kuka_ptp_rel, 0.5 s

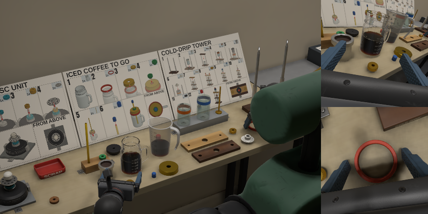R joints 45 63 -47 92 -123 68 31, 857 -579 817, 45 -6 -89, -13 -99 0, 98. L joints 13 34 -27 121 -146 27 5, 744 102 884, 77 -63 -8, -63 -77 0, 103. Torso joints 632. Base. Camera -573 736 1979, 75 -44 -50, -51 -86 1

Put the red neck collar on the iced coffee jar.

R: PTP_REL {A1 0.02, A2 -0.02, A3 0.01, A4 -0.04, A5 0.13, A6 0.08, A7 -0.05}
R: GRIP(67.6)
